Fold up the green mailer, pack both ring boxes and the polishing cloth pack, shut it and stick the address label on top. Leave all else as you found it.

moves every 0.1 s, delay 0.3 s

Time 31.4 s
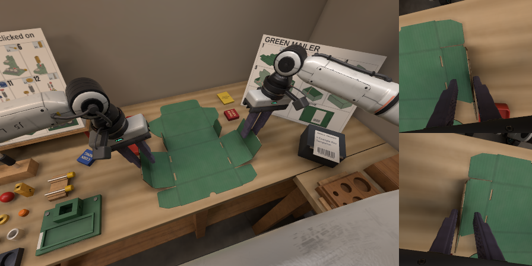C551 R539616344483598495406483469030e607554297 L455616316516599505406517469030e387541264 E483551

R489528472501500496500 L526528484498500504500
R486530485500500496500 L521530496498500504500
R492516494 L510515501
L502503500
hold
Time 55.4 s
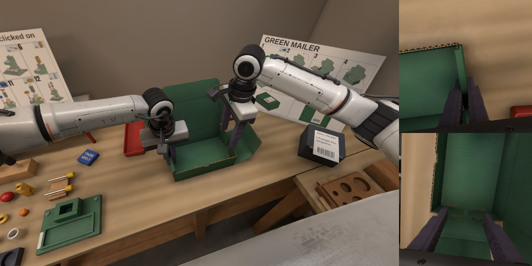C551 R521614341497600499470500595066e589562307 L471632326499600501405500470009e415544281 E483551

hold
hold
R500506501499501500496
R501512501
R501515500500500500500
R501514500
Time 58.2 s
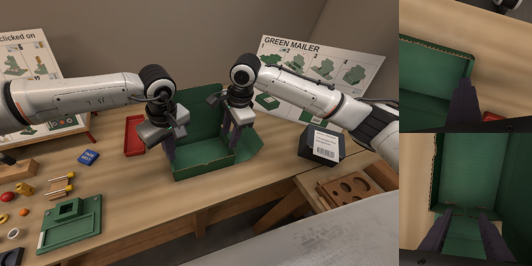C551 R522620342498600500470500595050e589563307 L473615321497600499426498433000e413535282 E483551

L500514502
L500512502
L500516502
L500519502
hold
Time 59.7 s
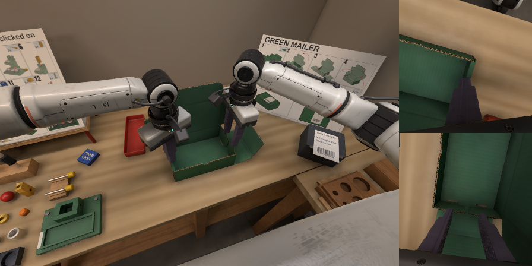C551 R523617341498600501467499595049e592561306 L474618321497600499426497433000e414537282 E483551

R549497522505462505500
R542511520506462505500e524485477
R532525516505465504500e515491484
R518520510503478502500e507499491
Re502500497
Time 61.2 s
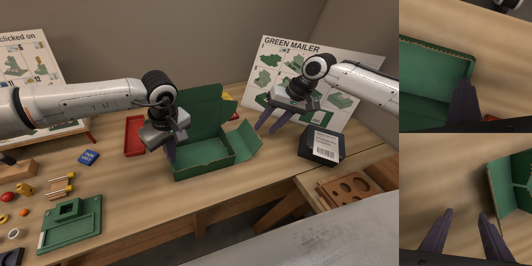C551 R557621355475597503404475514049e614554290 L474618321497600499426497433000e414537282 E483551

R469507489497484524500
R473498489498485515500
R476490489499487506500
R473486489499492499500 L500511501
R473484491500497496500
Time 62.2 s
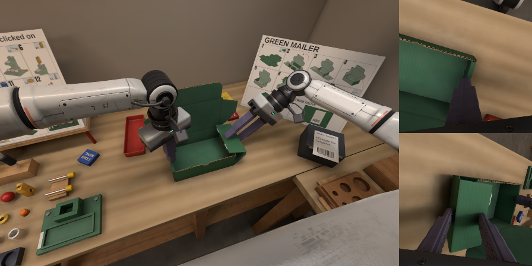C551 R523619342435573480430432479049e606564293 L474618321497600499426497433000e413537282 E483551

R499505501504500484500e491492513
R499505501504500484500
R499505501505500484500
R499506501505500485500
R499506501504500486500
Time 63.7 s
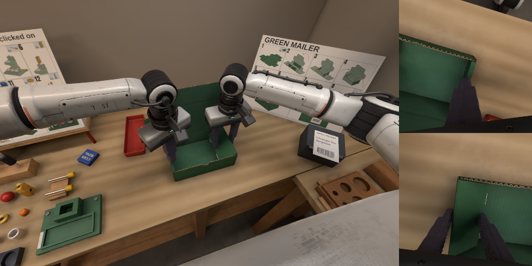C551 R517626341500600500404500471049e585561310 L474618321497600499426498433000e413537282 E483551

R500512500499500501490
R502512501499500500490
R503511501499500501490
R505507502500500500473
R505502503
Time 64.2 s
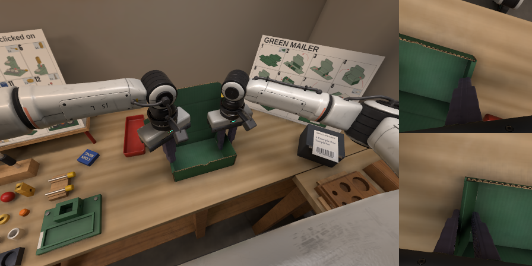C551 R519630342501600501404501470022e586562309 L473618321497600500426497433000e413537282 E483551

R502501502
hold
R500501501500500500500
R500501501
hold
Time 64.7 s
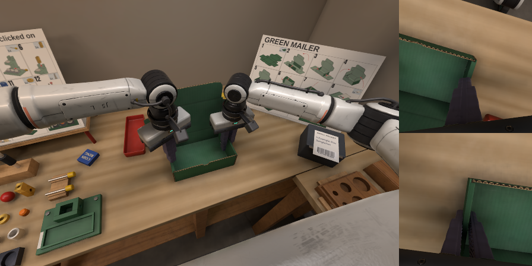C551 R521632342500600500405500470011e588563308 L474618321497600500426498433000e413537282 E483551

hold
L501503500
L503491499
L509482500500493495500
L514479502500484490500
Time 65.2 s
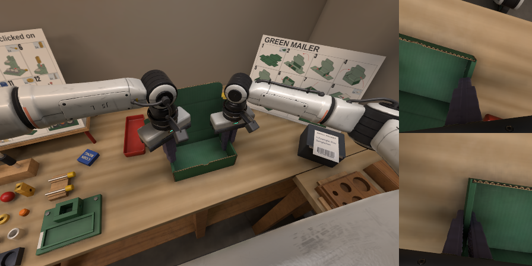C551 R521632342500600500404500470008e588563307 L474618321497600499426498433000e413537282 E483551

L519487503499479487500
L524494505499478486500
L527498506500478485500
L527499506500478485500e494509497
L526501506499478486500
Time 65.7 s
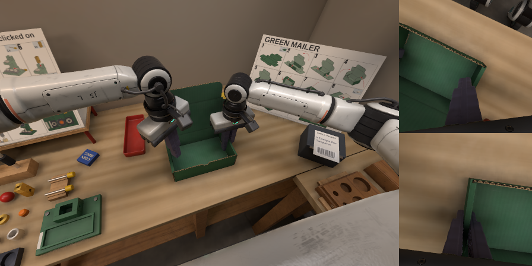C551 R521632342500600500405500470008e588563307 L480610321510600499442505419000e411536280 E483551

L526500507500478486500
L527500507500479486500
L527500506500479486500
L526501506500478485500
L526500507500478485500
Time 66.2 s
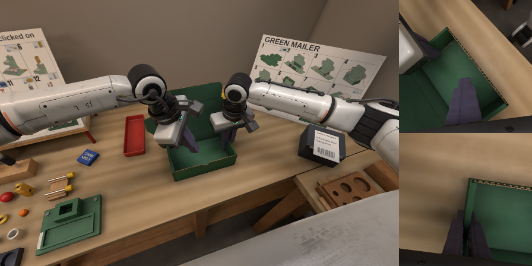C551 R521632342500600500405500470008e588563307 L495610324535593509484515403000e408541279 E483551

L526500507499478486500
L527501506499478486500
L526502507500478486500
L526503508500478486500
L525504509500481488500
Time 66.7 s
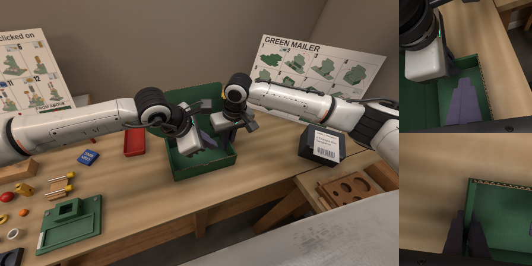C551 R521632342500600500405500470008e588563307 L509610328552582526528512405000e408549277 E483551

L524506510500485491500
L516508508500491494500
L506510504
L500510500
L498511498
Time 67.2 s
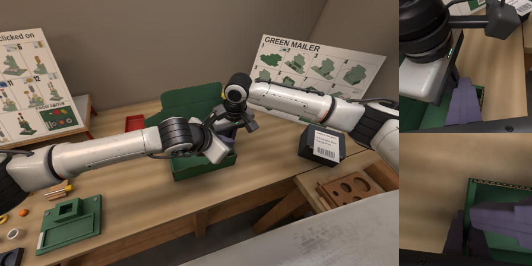C551 R521632342500600500405500470008e588563307 L522611332556570544561502420000e416563276 E483551

R500507500 L496515497
R501516500 L493523496
R502519500 L490527496
R502519500 L489530496
L489530498
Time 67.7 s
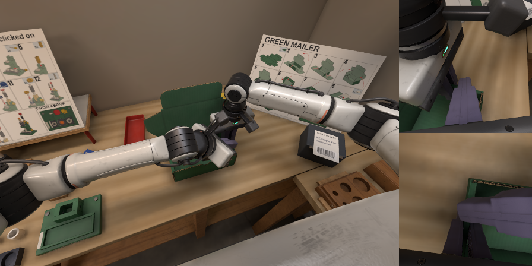C551 R521632342500600500405500470008e588563308 L526615333558566548564500423000e417568274 E483551

hold
hold
R501508500498500500515
R500502500 L493525498
R500500500 L497510500e506489508
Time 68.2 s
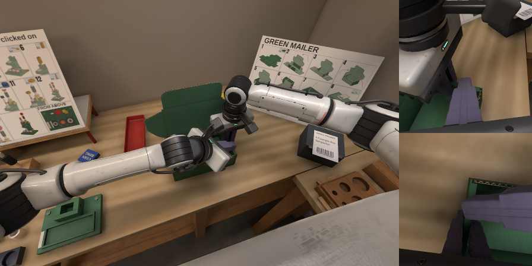C550 R521634343500600501405500470009e588564308 L525616333560563550564500423000e415571273 E483551

R500495500 L497493502
R500472500 L486479500497501506500
R501448501 L471470495498505507500
R509441503501500500500e509473506 L455481490498508510500
R521449505501501500540 L446494488498511513540
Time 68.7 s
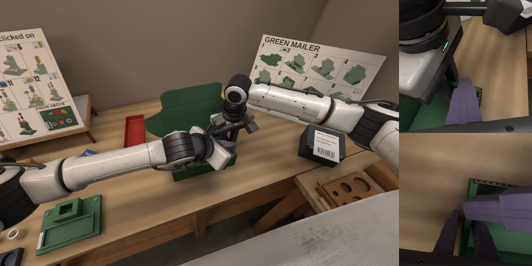C551 R521633341500600500405500470024e588563307 L524615332557567548565499424000e415567273 E483551

R539470510501501500540 L442500488497513515540
R554490515501500500540 L442500488497514516540
R560499517501500500540 L442501487497514516540e472472486
R556501521502501500540 L442501487497513516540
R528501534502501501523 L441501487496513515540
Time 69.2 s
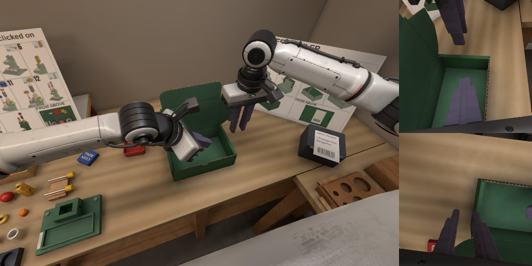C551 R531607344499600502404500471024e596552307 L500607328549579537551509414000e398550272 E483551

R498501547502500500500 L441502487496514515534
R476501554503500500500 L440502488497514516500
R466501554503501500500 L440501488497513516500
R463502553503501500500e443496531 L441500488497513516500
R464507551e441493525 L441501490497513515500
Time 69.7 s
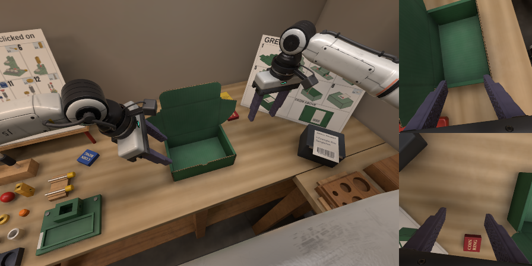C551 R550607361498600505404499472074e602549303 L468607321532592523524515404074e384539263 E483551

R473526540504500500500 L441501499497513515500
R484542527 L441501508497513516500e498487497
R493532515 L444500517497513516500
R497512505 L446500522497512516500
L446503523498512516500
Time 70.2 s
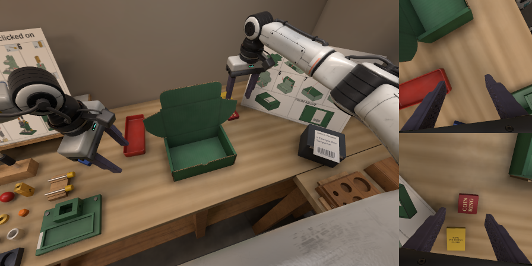C551 R534612387497600508404499472074e573549317 L436607316509599513495514401073e377533254 E483551

L448508523498512515500
L460526518498510512500
L474541512499507508500
L487530505500504505500
L496511501
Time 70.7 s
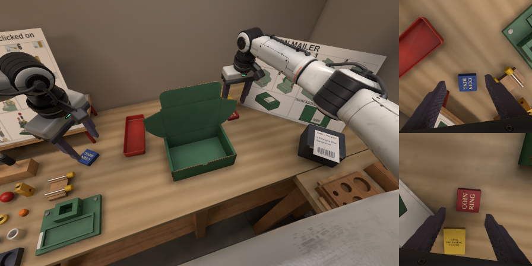C551 R532620391497599510404500472074e568551318 L405608327483598509469503405073e379529257 E483551

R500500500
hold
hold
hold
R500499499 L501499500
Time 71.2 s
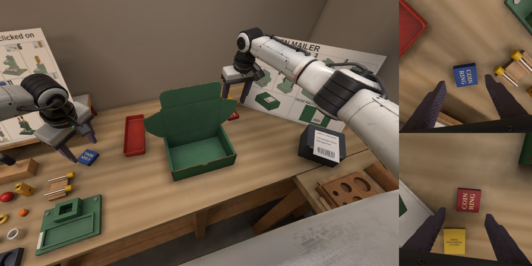C551 R532620391497599510404500472074e568551318 L398620330476597509462499407073e381534260 E483551

L501499499
R500500499
L499500499
R500500500
L500500500
R500506498500499500500 L499506501
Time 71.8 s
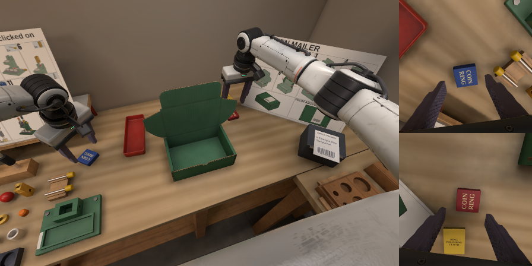C551 R532620391497599510404500472074e568551317 L398620330476597509463500407073e381534259 E483551

R501522491500496500500 L494522502500499500500
R502531487500494500500 L491532503
R502525493 L493525502
R500515498 L495515502
R499512500 L496512501
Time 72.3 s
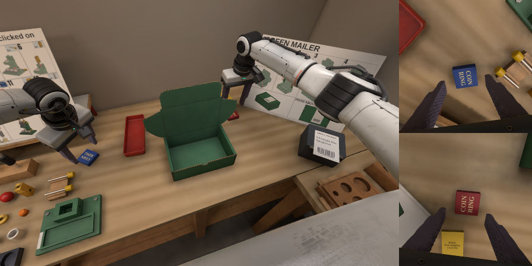C551 R532622390497599510404500471074e570554317 L397622330476597509463500407073e382536260 E483551

R500511500 L498511501
R500506500 L499506501
hold
hold
R500500500500500500470 L500500500500500500470
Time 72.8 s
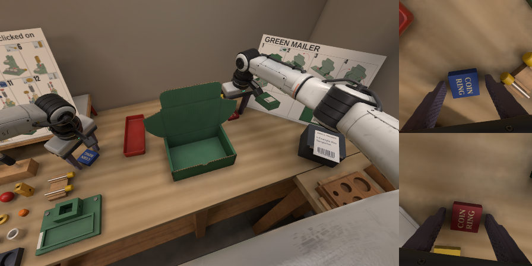C551 R532634387496599509406500467074e570558315 L394634331476597509463499407073e383541261 E483551

hold
hold
hold
hold
hold
hold
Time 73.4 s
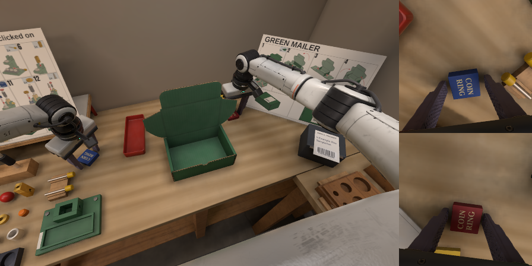C551 R532635387496599509406500467064e570559315 L394634331476597509463500407070e383542261 E483551

R500500500500500500492 L500500500501500500491
hold
hold
R500474500 L502493499
R500448499 L503487499
R502439496e514474504 L504483499
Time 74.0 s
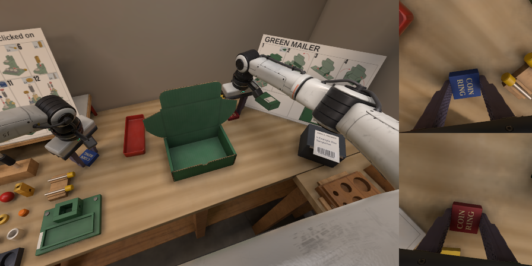C551 R532635387496599510406500467051e570559315 L394634331476597510463500407051e383541260 E483551

R506446491 L504484498499499500500
R518464476 L504484498
R529484460 L504484498
R534495452499501500500 L504484498500502500500
R534499449499501500500 L503484499500505500500
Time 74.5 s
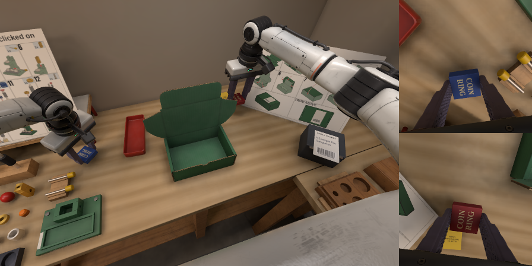C551 R534609384496599510406500467051e577550316 L396627331476597509464500407051e382538260 E483551

R531500448e549494465 L503484499500507500500
R523501449e540489468 L504485499500508500500
R494501457498501500500 L504484499500508500500
R464500466 L504485498499508500500
R448500473 L504486498499509500500
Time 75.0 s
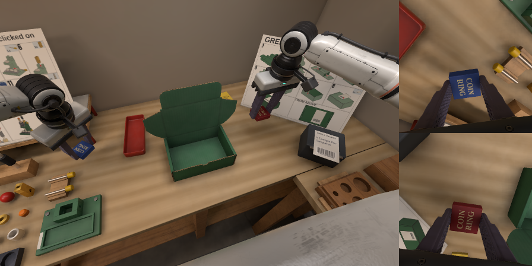C551 R550606360497599512405501468051e606549300 L398619330476597511458500409051e380534258 E483551

R444500476499501500500 L506486497500509500500
R444499477 L509487496500508500500
R444498478 L511490495500508500500
R444499479500500501500 L512493494500508499500
R444499478500501501500e454506519 L513495493500508499500
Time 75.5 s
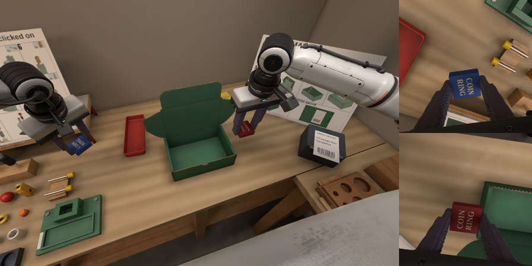C551 R530606340498599510405501470051e601551303 L401610328479597515442500418051e378530255 E483551

R444499478e452499518 L514497493500509500500
R447503479e453495515 L514499493500509500500
R458519484e464503507 L514500492500508500500
R472537489e478515499 L514500492500508500500
R486552494 L515500493499509500500e501496501
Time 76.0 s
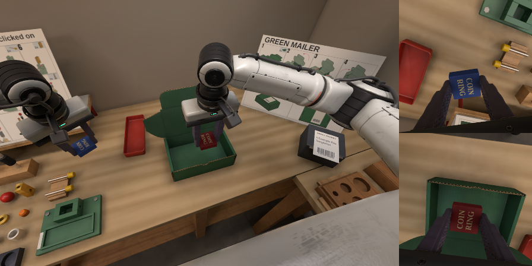C551 R499606328498599510404501471051e576555315 L408607325482597518430500429051e377528253 E483551

R496555498 L515500493499509500500
R501539500 L515500493500508500500
R502521501 L514501492500508499500
R501512501 L514500492500508499500
R501510500500500500510 L514500492500508500500
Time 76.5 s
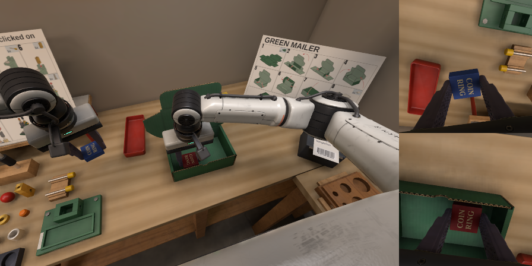C551 R488627324497599510404500471051e564563314 L415607321484597521420500440051e376527253 E483551

R501506500 L515500492500509500500
R500498500 L515500492500509500500
R500475500 L514500493500508500500
R501450501 L514500493500508500500
R506441503 L514500492499509500500
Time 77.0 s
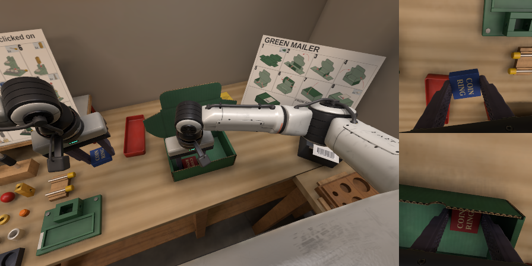C551 R488634324497599510404500470061e565566312 L423607317488597523411500454051e376527252 E483551

R514446505500500499517 L517500495499508500500
R532466512501500500500e530481501 L531499508500505500500
R545487518502499501500e546488493 L542498519
R533498513e533494493 L531499515
R511500504501500500500 L511500505
